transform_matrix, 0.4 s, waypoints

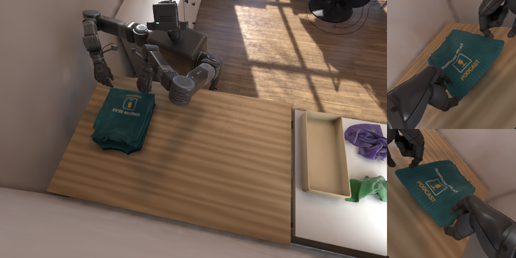R 356 -262 145, -10 -2 -99, 81 58 -10, 18, tips 15 24 124, 15 70 125, 6 44 74, -10 40 66, -21 39 59. L 294 -66 144, -10 -4 -99, -99 1 10, 18, tips 15 -24 124, 15 -69 126, 6 -44 75, -10 -40 66, -21 -39 60. Base. Camera 730 499 1070, -34 -21 -92, -49 87 -1
right matrix: -0.579 0.809 -0.104 0.356 0.814 0.580 -0.021 -0.262 0.043 -0.097 -0.994 0.145; gripper: 0.018; thumb: 0.015 0.024 0.124; index: 0.015 0.070 0.125; middle: 0.006 0.044 0.074; ring: -0.010 0.040 0.066; little: -0.021 0.039 0.059
left matrix: -0.004 -0.995 -0.101 0.294 -0.999 0.008 -0.039 -0.066 0.039 0.101 -0.994 0.144; gripper: 0.018; thumb: 0.015 -0.024 0.124; index: 0.015 -0.069 0.126; middle: 0.006 -0.044 0.075; ring: -0.010 -0.040 0.066; little: -0.021 -0.039 0.060
base: 0.000 0.000 0.000

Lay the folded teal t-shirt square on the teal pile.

right matrix: -0.561 0.820 -0.115 0.486 0.828 0.556 -0.076 -0.235 0.002 -0.138 -0.990 0.223; little: -0.021 0.039 0.060
left matrix: -0.042 -0.990 -0.137 0.417 -0.999 0.042 0.005 -0.017 0.001 0.137 -0.991 0.222
